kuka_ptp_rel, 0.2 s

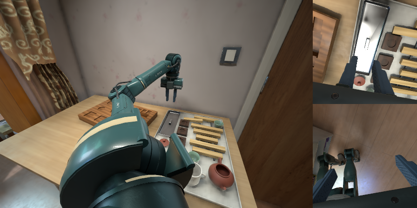R joints -4 122 30 109 -51 100 -148, 336 -344 1115, 0 0 -100, 0 -100 0, 110. L joints 136 99 -110 82 -100 114 37, 290 641 973, 0 0 -100, 82 -57 0, 28. Torso joints 313. Base. Head 75 29. Camera 53 88 1268, 23 85 -48, 96 -27 0

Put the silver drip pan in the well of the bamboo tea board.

L: PTP_REL {A1 -0.65, A2 1.25, A3 -0.31, A4 2.05, A5 0.24, A6 -0.82, A7 1.10}
